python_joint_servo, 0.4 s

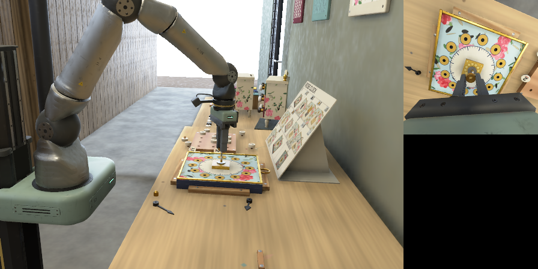R joints 12 27 40 108 -21 53 -165, 489 162 101, 0 -1 -100, -40 92 0, 22. Torso joints 475. Base. Camera 519 -937 453, -8 96 -28, 100 9 3
arm.servo_j([0.205, 0.466, 0.695, 1.880, -0.371, 0.932, -2.885])
arm.gripper.move(0.022)
torso.move(0.475)
base.move(0.000, 0.000, 0.000)

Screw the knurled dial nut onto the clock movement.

arm.servo_j([0.206, 0.474, 0.703, 1.880, -0.375, 0.923, -2.904])
arm.gripper.move(0.017)
